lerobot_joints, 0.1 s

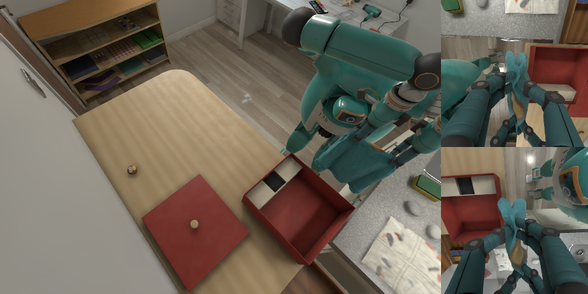R joints 128 31 -72 92 -58 95 98, 313 73 292, 1 -1 -100, -99 12 -1, 2, tips 0 -12 145, 12 7 147, -12 7 147. L joints 137 77 -94 118 -50 92 59, 314 183 294, 0 1 -100, 99 -13 -1, 0, tips 0 12 145, 12 -4 147, -12 -5 146. Torso joints 485. Base. Camera 836 -12 799, -37 -32 -87, -68 74 1
{"right_j1.pos": 127.9, "right_j2.pos": 30.9, "right_j3.pos": -71.7, "right_j4.pos": 91.7, "right_j5.pos": -57.6, "right_j6.pos": 95.3, "right_j7.pos": 98.3, "right_grip.pos": 1, "right_thumb_x.pos": 0.0, "right_thumb_y.pos": -11.5, "right_thumb_z.pos": 144.7, "right_index_x.pos": 11.5, "right_index_y.pos": 7.1, "right_index_z.pos": 146.7, "right_middle_x.pos": -11.5, "right_middle_y.pos": 7.4, "right_middle_z.pos": 146.6, "left_j1.pos": 137.0, "left_j2.pos": 76.9, "left_j3.pos": -93.5, "left_j4.pos": 118.4, "left_j5.pos": -49.6, "left_j6.pos": 92.0, "left_j7.pos": 59.1, "left_grip.pos": 0, "left_thumb_x.pos": 0.0, "left_thumb_y.pos": 11.6, "left_thumb_z.pos": 145.1, "left_index_x.pos": 11.5, "left_index_y.pos": -4.4, "left_index_z.pos": 146.5, "left_middle_x.pos": -11.5, "left_middle_y.pos": -5.4, "left_middle_z.pos": 146.3, "t1.pos": 485.3, "forward.pos": 0.0, "left.pos": 0.0, "turn_left.pos": 0.0}

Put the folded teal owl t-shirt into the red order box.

{"right_j1.pos": 126.5, "right_j2.pos": 30.7, "right_j3.pos": -72.5, "right_j4.pos": 93.8, "right_j5.pos": -58.9, "right_j6.pos": 93.4, "right_j7.pos": 99.4, "right_grip.pos": 0, "right_thumb_x.pos": 0.0, "right_thumb_y.pos": 13.0, "right_thumb_z.pos": 131.4, "right_index_x.pos": 11.5, "right_index_y.pos": -12.4, "right_index_z.pos": 136.8, "right_middle_x.pos": -11.5, "right_middle_y.pos": -12.8, "right_middle_z.pos": 136.1, "left_j1.pos": 135.3, "left_j2.pos": 77.3, "left_j3.pos": -93.9, "left_j4.pos": 120.6, "left_j5.pos": -51.1, "left_j6.pos": 89.9, "left_j7.pos": 59.8, "left_grip.pos": 0, "left_thumb_x.pos": 0.0, "left_thumb_y.pos": -13.5, "left_thumb_z.pos": 130.9, "left_index_x.pos": 11.5, "left_index_y.pos": 15.8, "left_index_z.pos": 135.4, "left_middle_x.pos": -11.5, "left_middle_y.pos": 14.5, "left_middle_z.pos": 135.4, "t1.pos": 485.3, "forward.pos": 0.0, "left.pos": -0.1, "turn_left.pos": 0.0}
